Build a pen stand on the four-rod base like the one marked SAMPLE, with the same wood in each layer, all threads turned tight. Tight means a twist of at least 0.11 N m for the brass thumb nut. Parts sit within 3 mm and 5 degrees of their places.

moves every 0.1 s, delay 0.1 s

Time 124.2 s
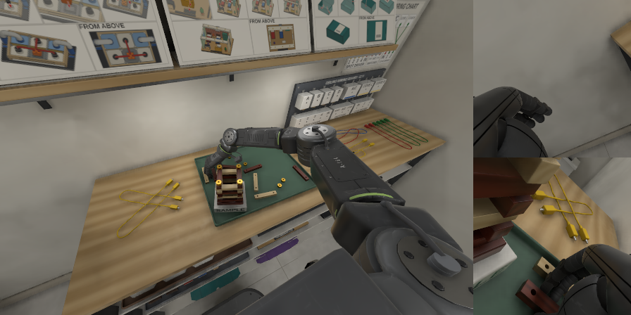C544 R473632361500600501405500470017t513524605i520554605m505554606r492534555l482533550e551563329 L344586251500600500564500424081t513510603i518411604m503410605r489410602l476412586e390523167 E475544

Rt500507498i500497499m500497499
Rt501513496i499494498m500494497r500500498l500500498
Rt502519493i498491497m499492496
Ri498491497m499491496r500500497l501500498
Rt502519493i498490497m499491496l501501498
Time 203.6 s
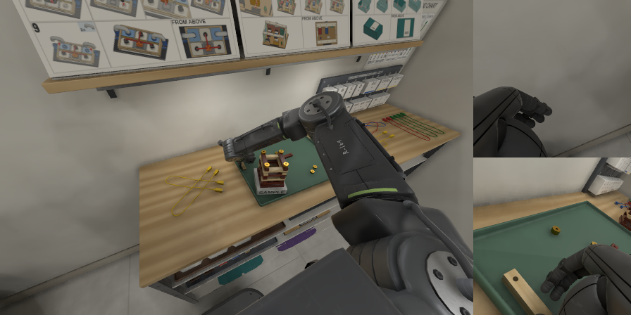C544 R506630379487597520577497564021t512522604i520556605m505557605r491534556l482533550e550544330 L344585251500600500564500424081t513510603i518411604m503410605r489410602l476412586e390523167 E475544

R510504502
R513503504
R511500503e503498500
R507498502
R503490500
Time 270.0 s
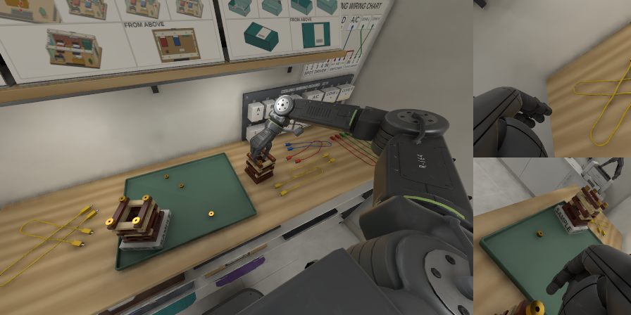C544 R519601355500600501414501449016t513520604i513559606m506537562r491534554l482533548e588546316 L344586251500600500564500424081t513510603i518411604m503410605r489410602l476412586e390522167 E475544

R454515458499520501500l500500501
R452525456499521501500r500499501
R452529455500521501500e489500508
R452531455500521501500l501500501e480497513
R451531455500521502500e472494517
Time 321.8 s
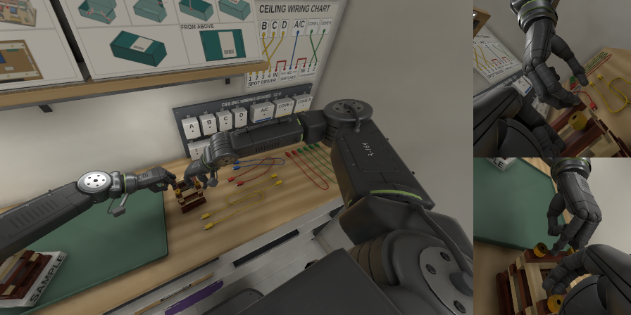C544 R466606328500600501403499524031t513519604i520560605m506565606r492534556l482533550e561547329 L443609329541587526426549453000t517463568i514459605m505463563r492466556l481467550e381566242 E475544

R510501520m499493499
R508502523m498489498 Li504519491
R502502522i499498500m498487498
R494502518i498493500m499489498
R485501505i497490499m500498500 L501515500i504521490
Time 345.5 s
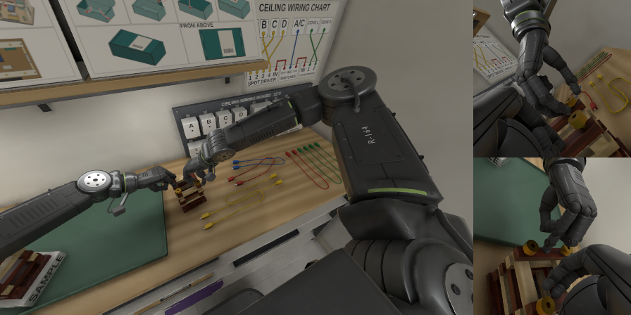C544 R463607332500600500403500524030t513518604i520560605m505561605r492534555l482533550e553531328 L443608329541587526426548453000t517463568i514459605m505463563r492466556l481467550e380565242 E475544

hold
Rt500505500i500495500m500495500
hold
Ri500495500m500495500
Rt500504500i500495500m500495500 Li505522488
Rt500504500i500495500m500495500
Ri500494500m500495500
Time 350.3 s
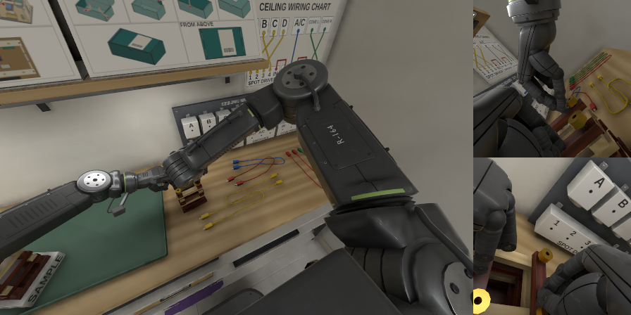C544 R462606332499600502493498600000t520543599i519547606m504547605r491536547l482535543e529528326 L444608329541587526426549453000t517463568i514459605m505463563r492466556l481467550e380565242 E475544

Rt493474505i502514501m502513501r500499504l501498505
Rt492473505m501513501 Li506526484
Rt491475504i500506501m501507501r500500502l500499503
Rt496488501i500501500m501502500
Rt500499500r500500502l500500501
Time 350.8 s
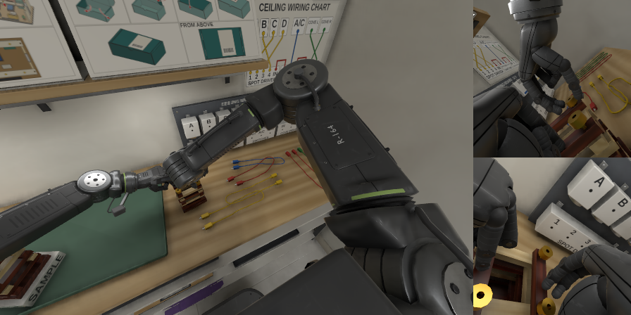C544 R463606332499600501493499600031t512517604i520561606m505561606r492535552l482533549e529528327 L443608329541587526426549453000t517463568i514459605m505463563r492466556l481467550e380565242 E475544

Rt501504500
Rt501505500i500499499m500499500r500500502 Li506526484
hold
hold
R500501500499496499500r500499501e501493498
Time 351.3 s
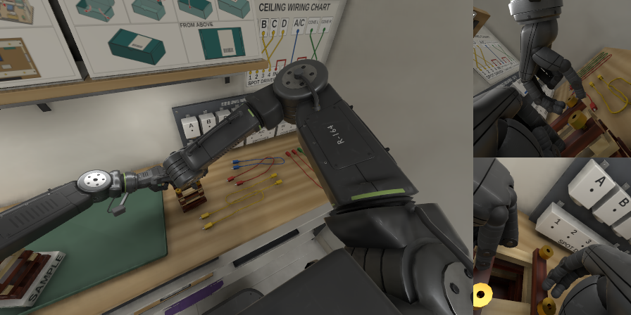C544 R463606332499600501492499600030t512518604i520560605m505560606r492534555l482532550e529528327 L443608329541587526426549453000t517463568i514459605m505463563r492466556l481467550e380565242 E475544

R502501500499491499500e505487497
R502500500499485499500
R501500501499480500500
R500500500500478500500
R500500501500477500500
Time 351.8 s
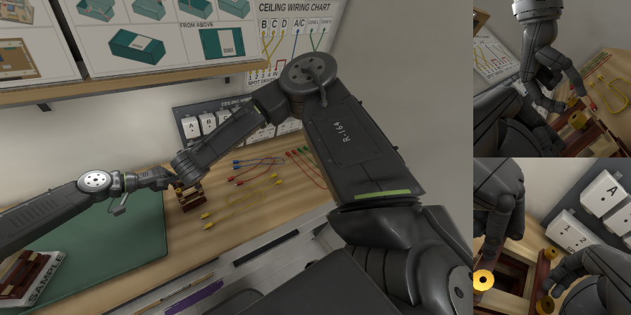C544 R463606332500600500475500597030t512518604i520560605m505560606r492533556l482532550e532525326 L443608329541587526426549453000t517463568i514459605m505463563r492466556l481467550e380565242 E475544

R500500500500476500500
R500500500500476500500
R500500500500476500500
R500501500500476500500
R500501500500476499500
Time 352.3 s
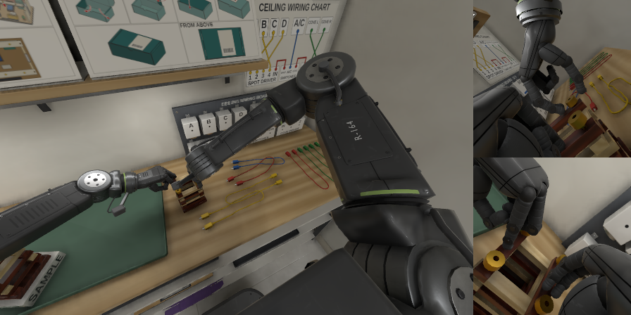C544 R464606332500600500444500583030t512518604i520560605m505560606r492533556l482532550e540525327 L443608329541587526426549453000t517463568i514459605m505463563r492466556l481467550e380565242 E475544

R499501500499476499500 Li506527484
R499500501499476500500e519505501
R499500501500476500500e520509502
R500500500500477500500e519511502 Li505525485
R500500500500477500500e517511502 Lt500499500i505524485
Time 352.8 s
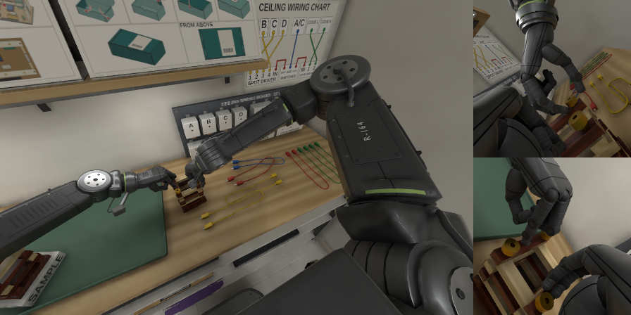C544 R464606332501600500419501559030t512518604i520560605m505560606r492533556l482532550e547526327 L443608329541587526426548453000t517464568i515461604m505463563r492466556l481467550e380565242 E475544

R500500500499476500500e514509501
R499500501499477500500 Li505524486
R498500500500479500500e507505500 Li505523486
R498500501500484500500e508508501
R499501500500490500500
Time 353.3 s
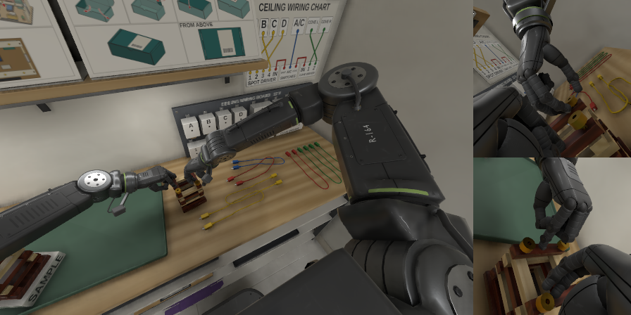C544 R464606332501600500405501531030t512518604i520560605m505560606r492533556l482532550e552529328 L443608329541588526426548453000t517463568i515460604m505463563r492466556l481467550e380565242 E475544

Li505523487
R499501501500498500500
Li505523487
R499500500 Li505522487
hold
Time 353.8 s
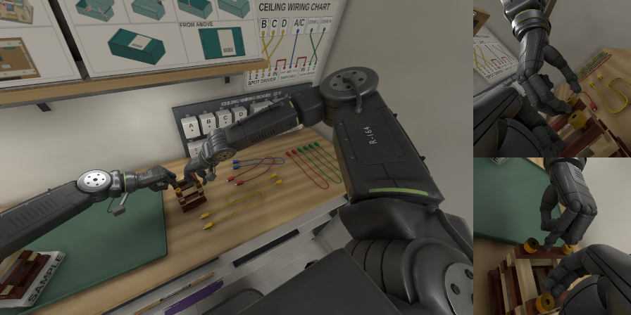C544 R464606332501600500403501525030t512518604i520560605m505560606r492533556l482532550e554531328 L443608329541588526426548453000t517463568i514459605m505463563r492466556l481467550e380565242 E475544

R498500500
R497500500500500501500 Li505523487
hold
R497501500
hold
R498501500
Li505524486
R499500500
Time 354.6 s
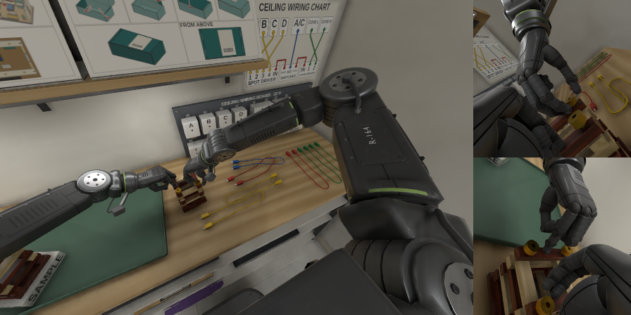C544 R463606332500600500403500525030t512518604i520560605m505560606r492533556l482532550e554531328 L443608329541587526426548453000t517463568i514459605m505463563r492466556l481467550e380565242 E475544

Rt500502500i500498500m500497500
Rt500504500i500495500m500494500 Li505525486
hold
Rt500504500i500495500m500494500
Rt500504500i500495500m500494500
Rt500504500i500495500m500494500
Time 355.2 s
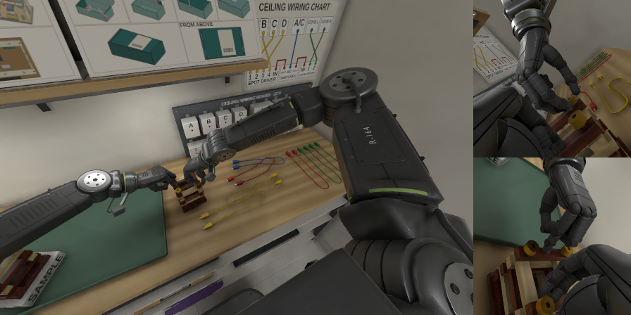C544 R463606332500600500403500525019t512522604i520554605m505553606r492533556l482532550e554531328 L443608329541587526426548453000t517463568i514460605m505463563r492466556l481467550e380565242 E475544

Rt500504500i500495500m500499499 Li505523487
Rt500504500i500495500m500500499
Rt500499500
Rt501512496i499494498m500491497r500500499
Rt503523491i498490495m499485494r500500497l501500498
Rt503522491m499486494
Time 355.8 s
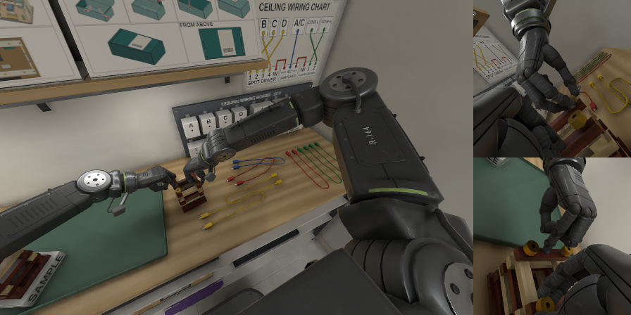C544 R463606332500600500403500525012t512526604i520549606m505552605r492533556l482532550e554531328 L443608329541588526426548453000t517463568i514459605m505463563r492466556l481467550e380565242 E475544

Rt503524490i498490495m499486493 Li505523487
Rt501523490m500486493r500500498l501500498
Ri497490496m500485493r500500498 Li505522487
Rt500523490r500500498l500500498 Li505522488
Li505522487
Rr500500498l500500498 Li505523487
hold
Rm498484492r500500498l500501498
Rt499523490r500501498
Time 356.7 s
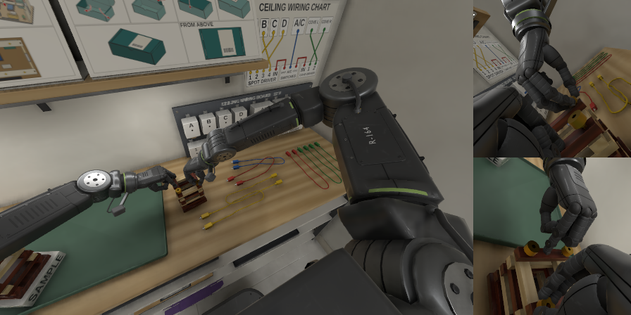C544 R463606332500600500403500525008t514529604i519547604m506551606r492533550l482533545e554531328 L443608329541587526426549453000t517463568i514459605m505463563r492466556l481467550e380565242 E475544

Rt500525489m499484492 Li505524486
Rt501527487i498488495m503483491l500501499
R500500502500505500500t501530484i498487494m504482490r500501499
R500501502500514500500t501531483i498486494m504481489 Li505525486
R499501502500520500500t501532482i498485493m502479488l500501500
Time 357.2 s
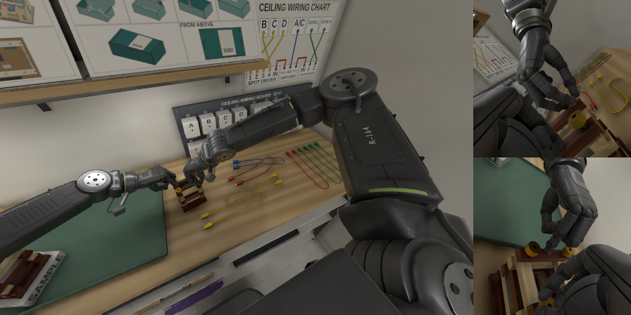C544 R463606331500600500403500526005t514530604i519546604m502549605r492534548l482534543e554531329 L443608329541587526426549453000t517463568i514459605m505463563r492466556l481467550e380565242 E475544

R499500502500521500500r499501499
R500500501500519500500
R501500503500518500500
R501500504500517500500
R501500504500517500500
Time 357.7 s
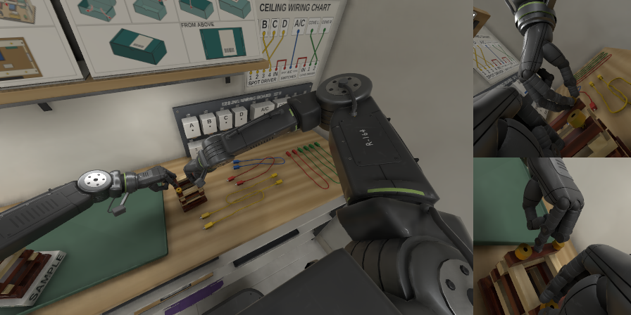C544 R463606331500600500413500550007t509530603i516545604m505552606r491535547l482535543e553534329 L444608329541587526426549453000t517463568i514458605m505463563r492466556l481467550e381565243 E475544

R502500504500522499500m499476486r500501500e489499501
R502500504500531499500
R503500504500535499500 Li505525486
R503500504501531499500t510532483i501487494m499474485
R504500504501524499500
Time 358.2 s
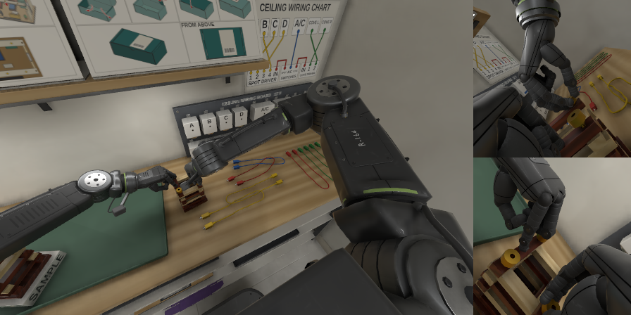C544 R463606331500600499435500576006t504530603i516544604m505553607r491536547l482535543e548535330 L444608329541587526426549453000t517463568i514457605m505463563r492466556l481467550e381565243 E475544

R503500503500519500500t513532483i500491496m498473484e486498500
R502501502500517499500t512530484i499499499m497473484e485493499 Li505526485
R500502501500517499500t511531484i498497499m498471483e480488497 Li505526485
R499502501499522499500t510528486i499497499e474483495
R498504500499531499500t508526485m498476487e461475490 Li505525485
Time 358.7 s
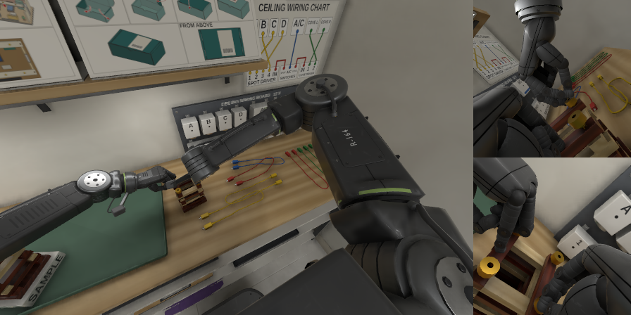C544 R464606332500600500460500591000t508537601i517534599m506552607r491536547l482535543e541534330 L443608329541587526426548453000t517463568i514459605m505463563r492466556l481467550e380565242 E475544

R498504500500531500500i499498499e461477489
R497504500500522500500i499497498e471485491
hold
R498503500500504499500
hold
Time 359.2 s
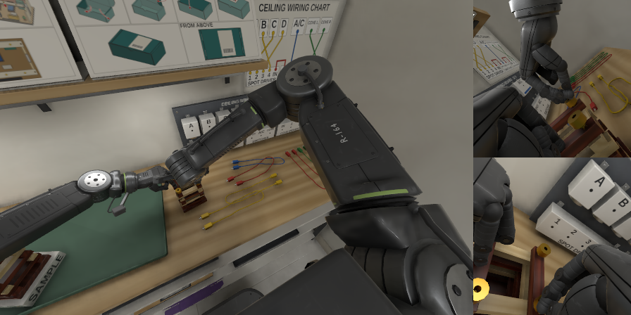C544 R464606332499600500492500600000t507538601i517532599m505552607r491536547l482535543e530526327 L443608329541587526426549453000t517463568i514459605m505463563r492466556l481467550e380565243 E475544

R497503500
R498501501
hold
hold
hold
R498501501
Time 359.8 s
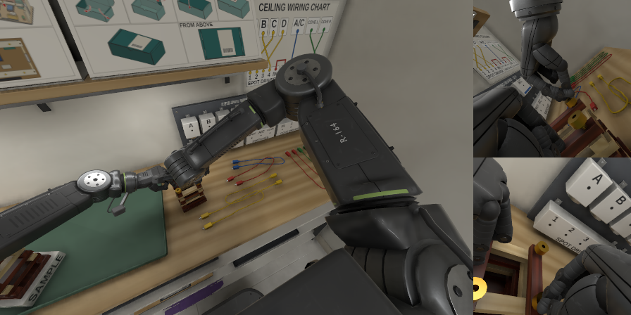C544 R464605332500600500493500600000t508540600i517532599m505548606r491536547l482535543e529526326 L443608329541587526426548453000t517463568i514459605m505463563r492466556l481467550e380565242 E475544

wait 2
Rt509522486i499496498m499483490
Rt509521485 Li505524486
Rt509520486m498483490
Rt507510492i501503501m499491494r500500501l500500501
R497501501t505490501i504516505m499506500r500497503l501498505
Rt505476503i504526506m499516501r500498507l500498504 Li505523486
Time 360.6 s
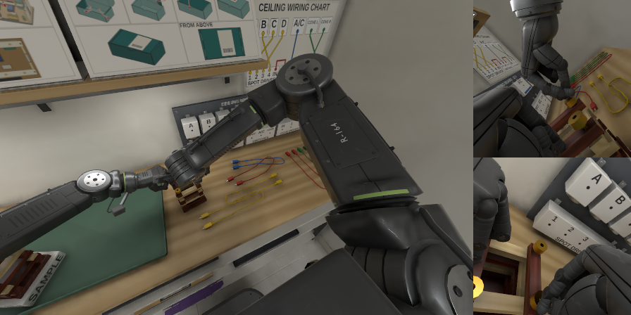C544 R464605332500600500493500600000t509542599i517532599m505545605r491536547l482535543e530526326 L443608329540588526426548453000t517463568i515461604m505463563r492466556l481467550e380565242 E475544

Rt505474504i504524506m500518502l501498505 Li505522487
Rt505476504i504524506m501513502r500500504
Rt501491502i502522504m501504500
Rt500499501i501522504r500500502l500500501
Ri500522503r500500501l500500501 Li505524486
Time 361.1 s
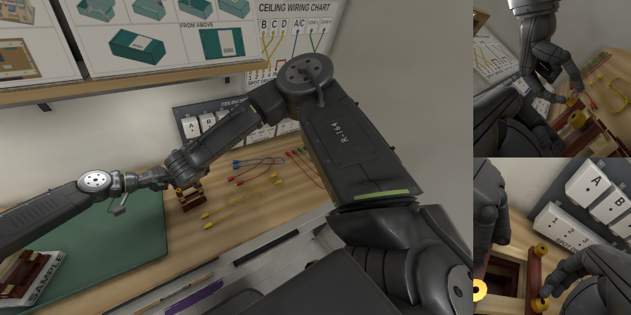C544 R464605332500600501493499600029t514515603i520550603m505562607r491534554l482533549e530525326 L443608329541587526426548453000t517463568i514459605m505463563r492466556l481467550e380565243 E475544

R499503501t499502500i500506500
Ri500494499m500499499
Rt500501501i500491500
Rt500501501 Li505524486
Rt500502501
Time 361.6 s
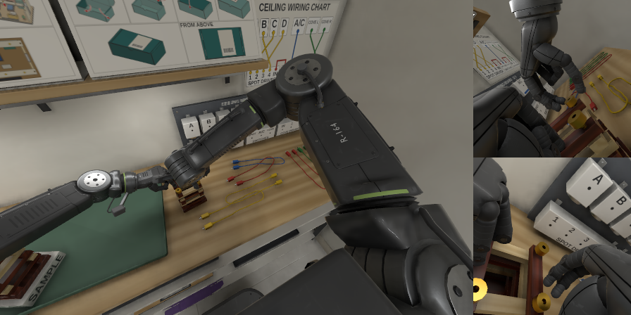C544 R464605332500600500493500600033t513517603i520563605m505561606r491534555l482533550e530526326 L443608329541587526426549453000t517463568i514459605m505463563r492466556l481467550e380565242 E475544

hold
R498501500500498500500e499497499
R497503500500494500500e499495498 Li505525486
R497504500500488500500
R497503500500482500500 Li505525485
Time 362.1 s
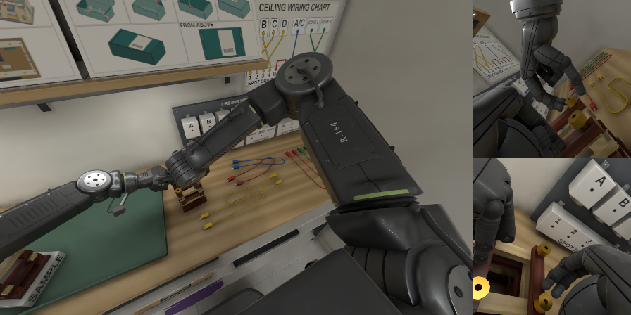C544 R464606332500600500489500599029t513519604i520561606m505560605r491534555l482533550e530525326 L443608329541587526426549453000t517463568i514459605m505463563r492466556l481467550e380565242 E475544

R498501500499479500500 Li505524486
R499501501500477500500
R499501501500476500500e520498502 Li505525486
R499501501500476500500
R499501500499476500500
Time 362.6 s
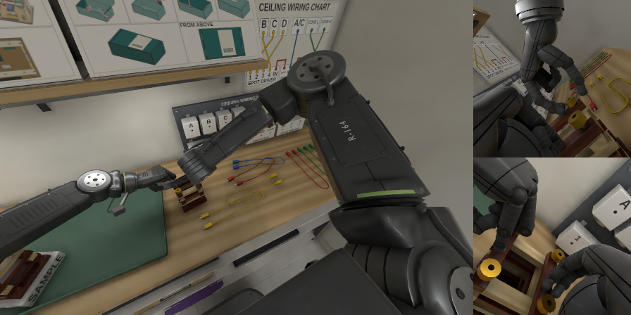C544 R463606332500600500459500591029t513519604i520561606m505560605r491534555l482533550e535524327 L443608329541587526426548453000t517463568i514459605m505463563r492466556l481467550e380565242 E475544

R499501500499476500500 Li505524486
R499501500500476500500
R498500500500476500500e519506502 Li505523487
R498500501500476500500e521510503 Li505522487
R498501501500476501500
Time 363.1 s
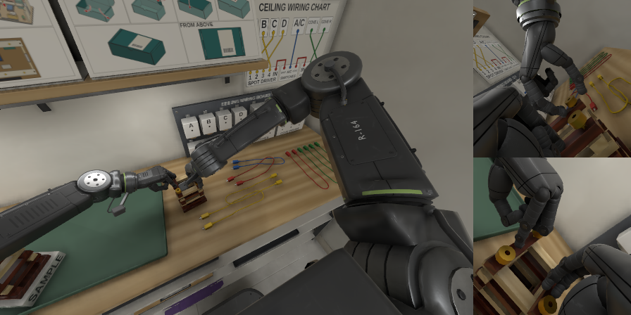C544 R463607331501600500431500572029t513519604i520561606m505560605r491534555l482533550e543525327 L443608329541587526426548453000t517463568i514459605m505463563r492466556l481467550e380565242 E475544

R499501501500476501500e519510502
R499501501500476500500e517510502 Li505523487
R499501501499476500500
R499501500499476500500e510504500
R499501501500479500500e509506501 Li505524486
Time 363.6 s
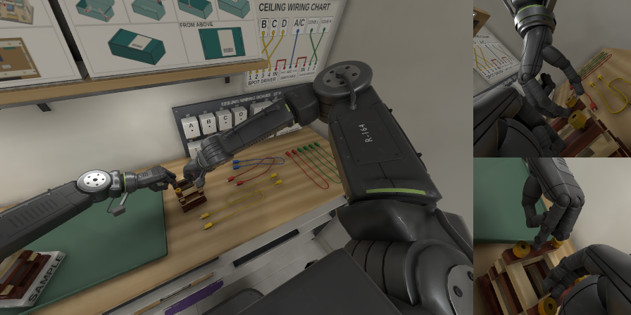C544 R463607331501600500410501545029t513519604i520561606m505560605r491534555l482533550e550529328 L443608329541587526426549453000t517463568i514459605m505463563r492466556l481467550e380565242 E475544

R498501501500482500500
R498501501500487500500
hold
hold
Li505525486
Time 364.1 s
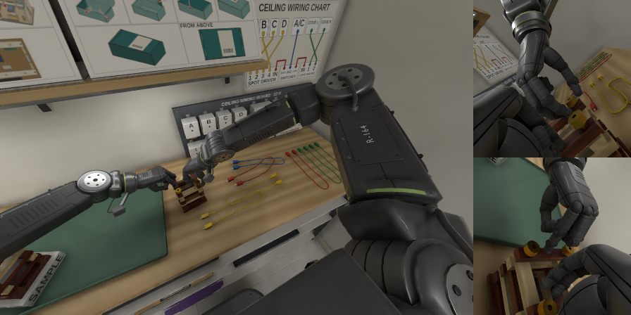C544 R463607332501600500403501525029t513519604i520561606m505560605r491534555l482533550e552530328 L443608329541587526426549453000t517463568i514459605m505463563r492466556l481467550e380565242 E475544

hold
hold
R501499501500499500500
R502498501 Li505524487
R502498501500499501500
Li505523487
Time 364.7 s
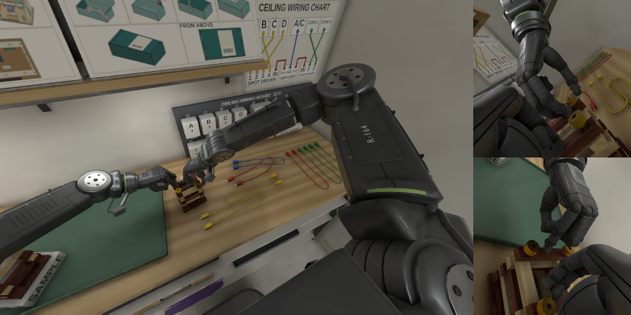C544 R463607332500600500403500524029t513519604i520561606m505560605r491534555l482533550e552530328 L443608329541588526426548453000t517463568i514460605m505463563r492466556l481467550e380565242 E475544

hold
hold
hold
Li505522487
Rt500504500i500493499m500495500
hold
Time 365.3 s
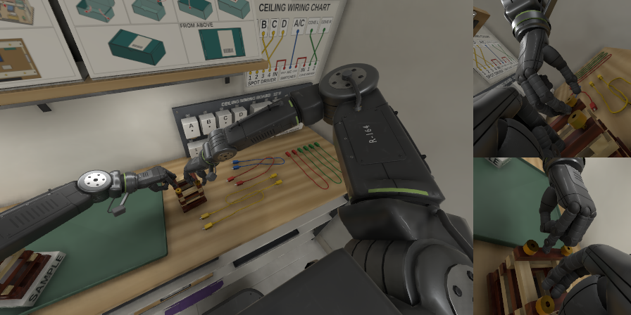C544 R464606332499600500403499524029t513519604i520560606m505560605r491534555l482533550e553530328 L443608329541588526426548453000t517463568i514459605m505463563r492466556l481467550e380565242 E475544

Rt500504500i500493500m500495500
Rt500504500i500495500m500495500 Li505523487
Rt500504500i500495500m500495500
Rt500504500i500494500m500495500
Rt500504500i500494500m500495500 Li505524486
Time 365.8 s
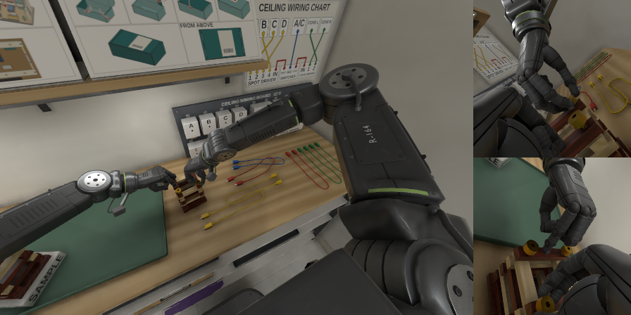C544 R464606332499600500403499524014t513525604i520551606m505553606r491534555l482533550e553530328 L443608329541587526426549453000t517463568i514459605m505463563r492466556l481467550e380565242 E475544

Rt500501500i499499500m500499500
Rt501514495i498494497m500493496r500500499l500500499
Rt503527488i497487494m499487492r500500497l501500498
Rt504535481i496482491m499482490 Li505525486
Rt503530484i497484492m499483491l501500498
Rt501530484i495487494m500482490r500500498l501500498
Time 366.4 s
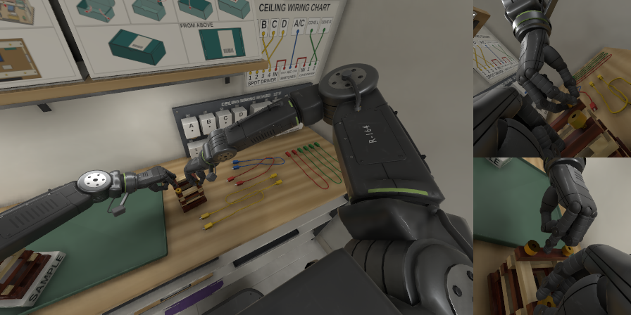C544 R464607332500600500403500524003t515531603i522542603m504551605r492534553l483533548e553530328 L443608329541587526426549453000t517463568i514459605m505463563r492466556l481467550e380565242 E475544

Rt501530483i496497499m500479488r500500498
Rt500527485i497495498r500500498l500500498 Li505524487
Rt500525486i499494497r500500498l500500498 Li505524486
hold
Ri499494496m500476487r500500498l500501498
Li505524486
